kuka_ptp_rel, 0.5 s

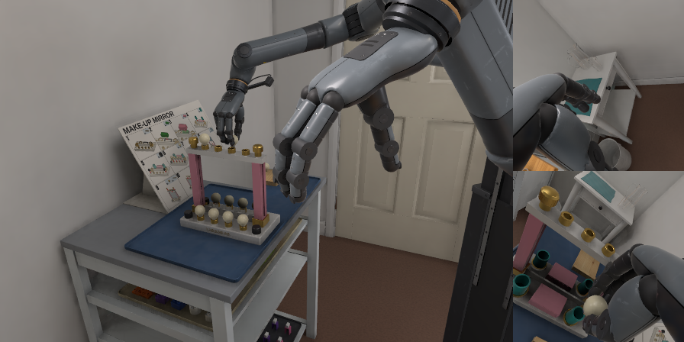R joints -21 70 8 95 103 -57 -61, 412 -517 1012, 0 -1 -100, 73 69 0, 19, tips 16 28 123, 25 64 125, 6 63 125, -14 43 56. L joints 5 1 -12 140 -7 -109 10, 453 203 1198, 0 0 -100, -100 0 0, 96, tips 17 13 122, 29 -106 123, 6 -107 125, -18 -107 121. Torso joints 867. Camera 627 521 1346, -24 -89 -38, -96 28 -4

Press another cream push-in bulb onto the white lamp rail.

R: PTP_REL {A1 14.99, A2 2.37, A3 -7.20, A4 3.05, A5 0.62, A6 -10.74, A7 -1.00}
R: GRIP(4.4)
L: PTP_REL {A1 -0.04, A2 0.00, A3 -0.09, A4 0.04, A5 -0.07, A6 0.00, A7 0.03}
